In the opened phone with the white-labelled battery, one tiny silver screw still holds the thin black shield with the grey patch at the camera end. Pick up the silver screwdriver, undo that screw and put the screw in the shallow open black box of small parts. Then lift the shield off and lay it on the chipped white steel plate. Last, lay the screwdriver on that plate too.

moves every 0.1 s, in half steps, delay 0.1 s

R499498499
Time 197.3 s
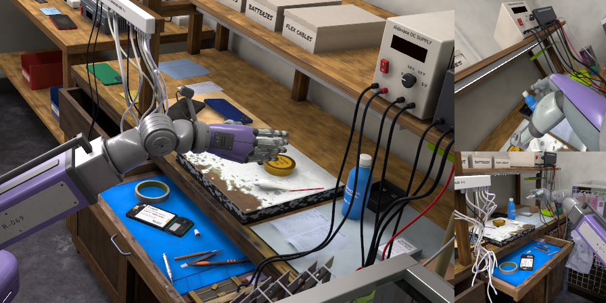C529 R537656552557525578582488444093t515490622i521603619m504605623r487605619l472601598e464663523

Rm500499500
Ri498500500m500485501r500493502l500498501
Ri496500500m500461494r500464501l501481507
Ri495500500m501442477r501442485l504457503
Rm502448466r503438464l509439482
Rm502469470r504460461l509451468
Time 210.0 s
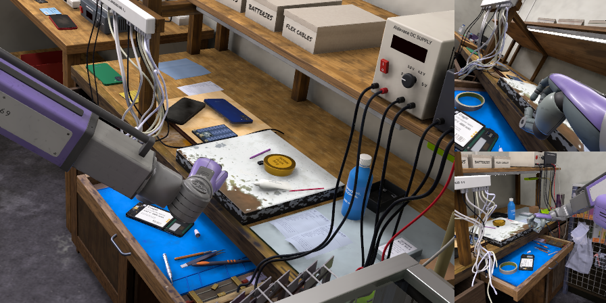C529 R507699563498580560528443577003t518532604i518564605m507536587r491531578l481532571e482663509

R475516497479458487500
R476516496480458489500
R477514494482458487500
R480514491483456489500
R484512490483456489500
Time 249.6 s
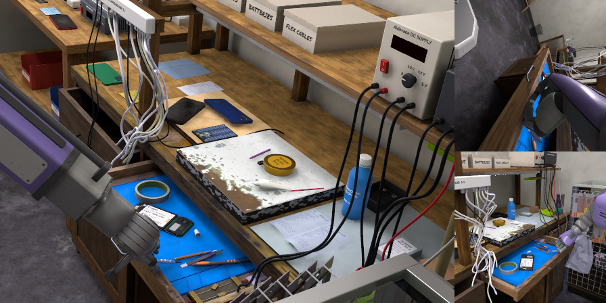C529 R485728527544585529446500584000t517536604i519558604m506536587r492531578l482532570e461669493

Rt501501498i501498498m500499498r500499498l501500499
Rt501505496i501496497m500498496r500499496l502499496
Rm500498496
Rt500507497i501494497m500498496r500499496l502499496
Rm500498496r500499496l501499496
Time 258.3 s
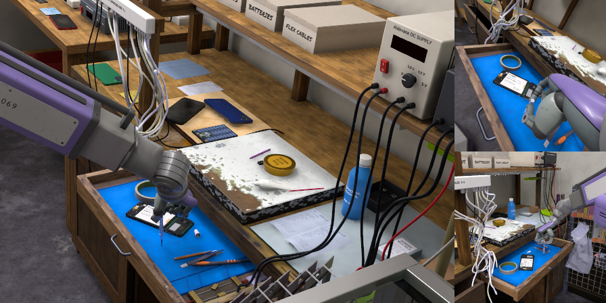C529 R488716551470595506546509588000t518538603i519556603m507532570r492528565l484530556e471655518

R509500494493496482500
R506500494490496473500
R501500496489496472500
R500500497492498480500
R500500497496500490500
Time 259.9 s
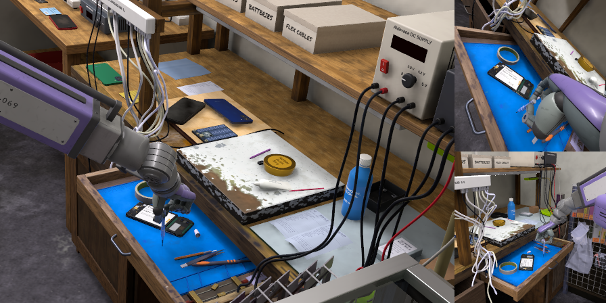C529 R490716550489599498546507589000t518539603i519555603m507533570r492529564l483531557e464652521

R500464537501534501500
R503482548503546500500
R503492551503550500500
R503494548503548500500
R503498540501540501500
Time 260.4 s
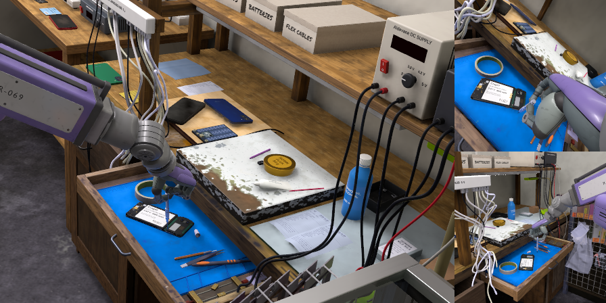C529 R490710561488599502573507568000t518539603i519555603m507533570r492529564l483531557e458647530

R501504530500530500500
R500510517501516499500
R500514506501506499500
hold
R499504499
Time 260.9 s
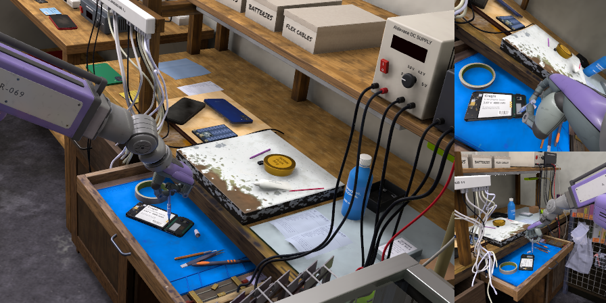C529 R491712566489599505584507554000t518539603i519555603m507533570r492529564l483531557e455649537

hold
hold
hold
R499500496504514507500
R499500496507526513500
R499500496507522510500
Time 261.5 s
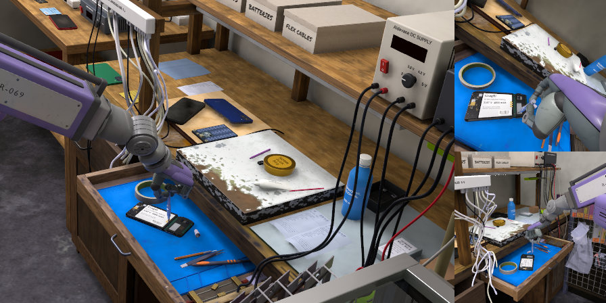C529 R491713566487599506585508551000t518539603i519555603m507533570r492529564l483531557e455649537

R499500499
R499500499500502500500
hold
hold
hold
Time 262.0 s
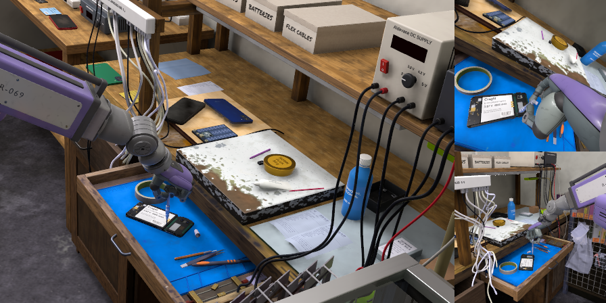C529 R491713566484598510590510543000t518539603i519555603m507533570r492529564l483531557e455649537

R499500499500504500500
R499504499500508500500
R499504499
R500504497
R500502497
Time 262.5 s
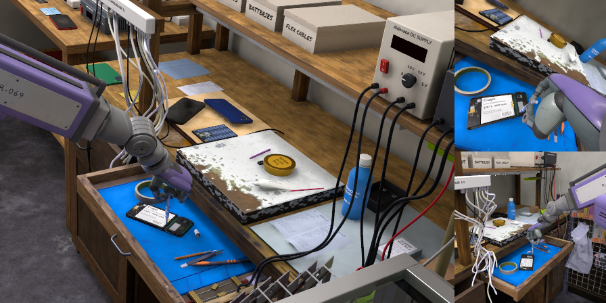C529 R490714566484598511591510540000t518539603i519555603m507533570r492529564l483531557e454650538

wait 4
R500500500
hold
R500502500501494501500
R499500499501486501500
R500500500500472500500
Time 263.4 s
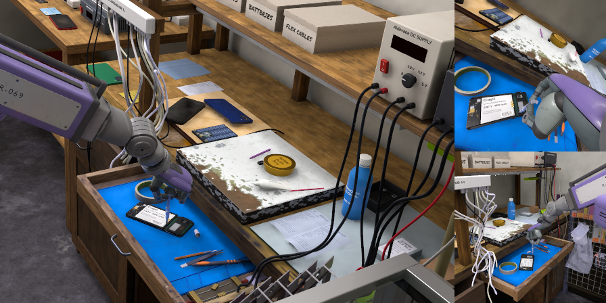C529 R491714566484598511591510541000t518539603i519555603m507533570r492529564l483531557e455650538

R500500500500460500500
R500500500500450500500
R501500499500446500500
R501500501500446500500
R501500501500446500500
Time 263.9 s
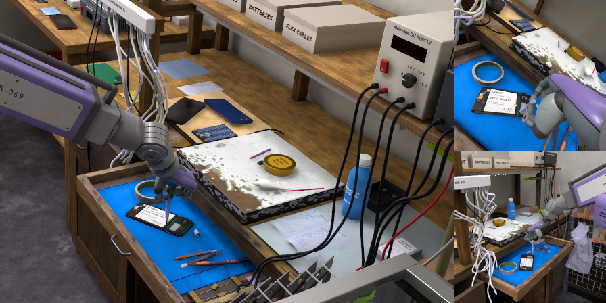C529 R490714566481598504571511569000t518539603i519555603m507533570r492529564l483531557e462651535

R500500500501446501500
R500500500501446501500
R500500500501446501500
R500500500500446500500
R500500500500446500500
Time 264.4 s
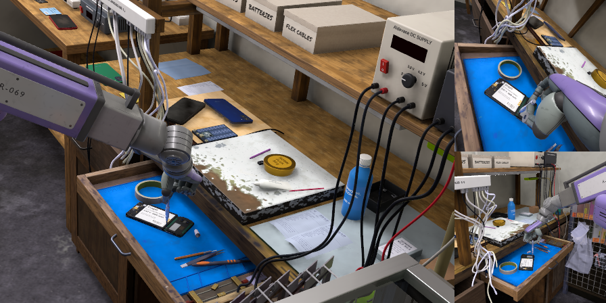C529 R491714567481598495532511594000t518539603i519555603m507533570r492529564l483531557e473652535

R500500500500446500500
R500500500500446500500
R500500500499446501500
R499500501499446501500
R497500500501448501500
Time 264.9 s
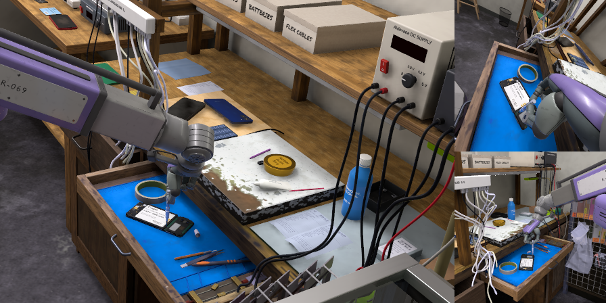C529 R491714567486598487485511598000t518539603i519555603m507533570r492529564l483531557e484652539

R497500500501448501500
R497500500500446500500
R499500501499446501500
R499500499499446501500
R499502499500446500500
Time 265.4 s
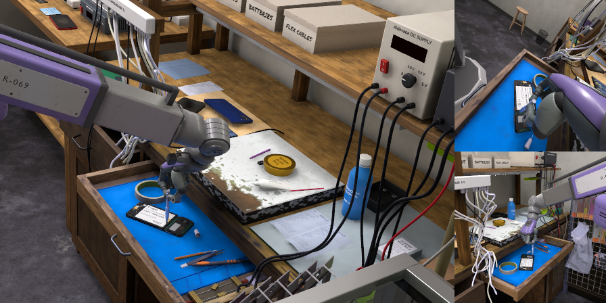C529 R491714567493598482443510581000t518539603i519555603m507533570r492529564l483531557e492653547

R497500500500446500500
R497500500500448500500
R497500500500448500500
R496500499499446499500
R497502500499446499500
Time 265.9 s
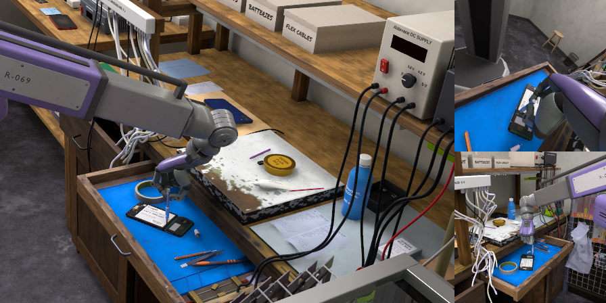C529 R491714567501598481412510547000t518539603i519555603m507533570r492529564l483531557e495653557

R497502500500446500500t503519486l501500500
R499500499499448501500
R497500497499452501500
R499500499499458499500
R497494497499474499500
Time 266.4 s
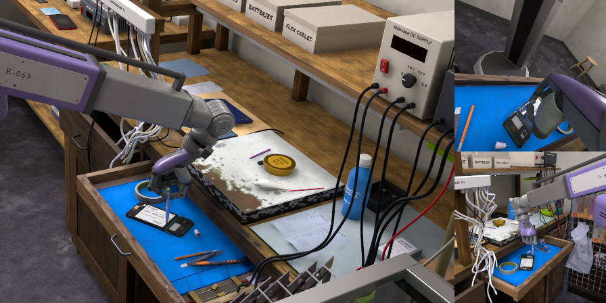C529 R491714567509598483401510502000t518539603i519555603m507533570r492529564l483531556e493654567

R499490499500494500500
R499490499500520500500
R500492500500546500500
R501496499500578500500
R504498499501602499500
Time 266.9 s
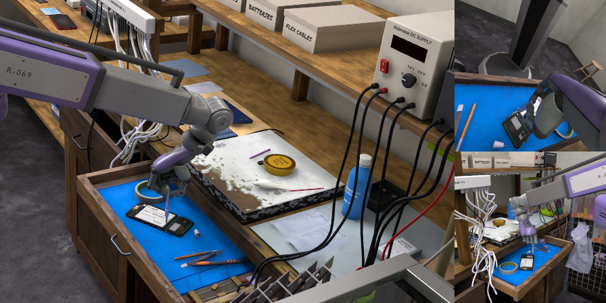C529 R490713567509598483401510505000t518539603i519555603m507533570r492529564l483531556e493652567

R503498497501614499500
R503498497500616500500
R501498496500616500500
R501498496501616499500
R500498494501616499500
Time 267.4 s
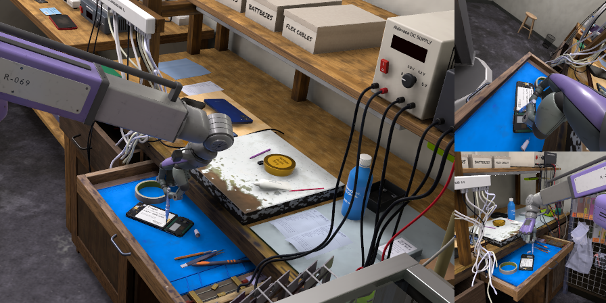C529 R491713567491598481446511584000t518539603i519555603m507533570r492529564l483531556e491652547

R500498494501616499500
R499498493501616499500
R499498493500616497500
R497498494500616497500
R496498496500614497500
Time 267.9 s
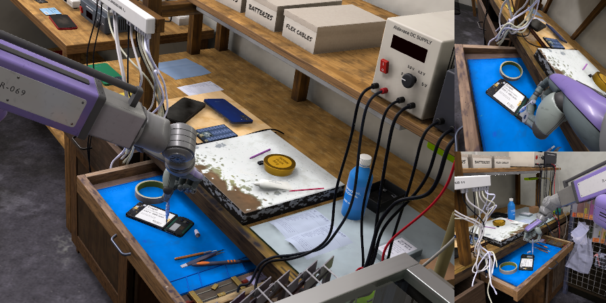C529 R491713566480598497542511590000t518539603i519555603m507533570r492529564l483531556e471650534

R496496496500596497500
R497498497500570497500
R499498499500538497500
hold
hold
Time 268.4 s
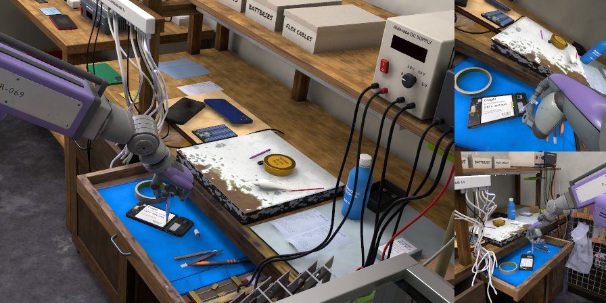C529 R491713566483598511591511540000t518539603i519555603m507533570r492529564l483531556e455649538

hold
R499502499500500500500
R499506499
R499508499t503519485i503485491
R500506497
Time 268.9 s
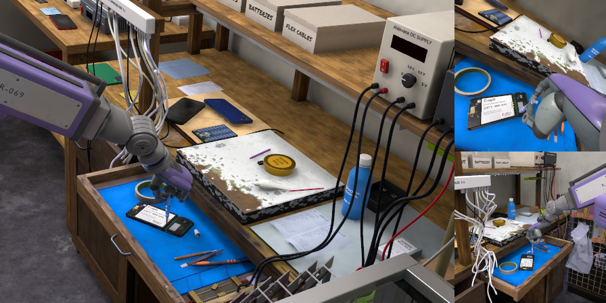C529 R491713566484598511591511539000t518539603i519555603m507533570r492529564l483531556e454650538

hold
hold
hold
R499500499500494500500i503485489
R500500500500486500500
R500500500500474500500
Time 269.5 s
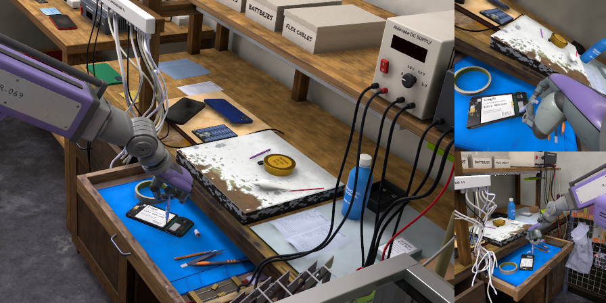C529 R491714566484598510590511542000t518539603i520556604m507533570r492529564l483531556e455650538

R500500500500462500500
R500500500500454500500
R500500500501452501500
R501500501501450501500
R500500500500450500500
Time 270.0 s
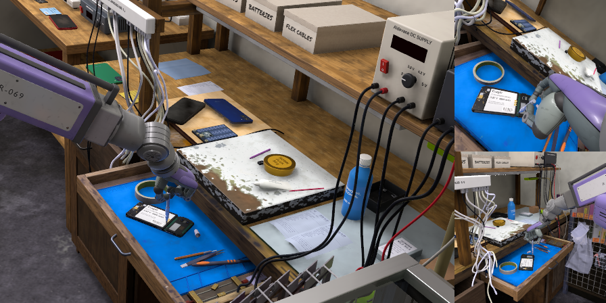C529 R491714566481598504571511570000t518539603i520556603m507533570r492529564l483531556e461651535

R500500500500448500500
R500500500500450500500
R500500500501454501500
R500500500501460501500
R500500500501474501500
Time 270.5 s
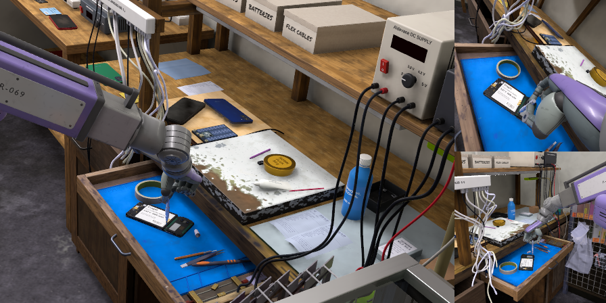C529 R491714566481598496536511593000t518539603i520556603m507533570r492529564l483531556e471651534

hold
hold
hold
R499500499500494500500
R499500499500486500500
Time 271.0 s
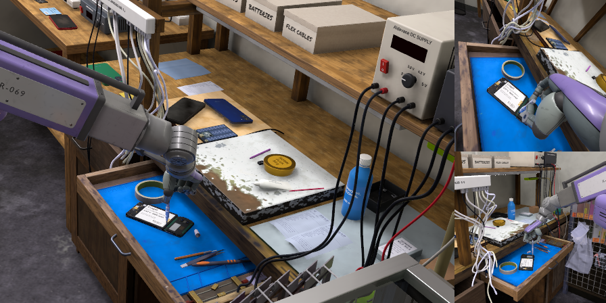C529 R491714567481598495528511595000t518539603i520556603m507533570r492529564l483531556e474652535

R499500499500474500500
R500500500500462500500
R499500501500452500500
R499500501500446500500
R499500501500444500500
